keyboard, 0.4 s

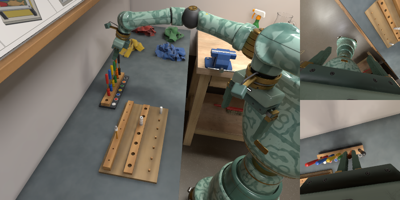R -156 554 947, -34 94 6, 18 0 98, 12. L 258 388 373, 0 100 0, -41 0 91, 110. Base. Camera 1587, 3 67 74, 100 -4 0

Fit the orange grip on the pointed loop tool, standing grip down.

R> d1 f17 w1 x12
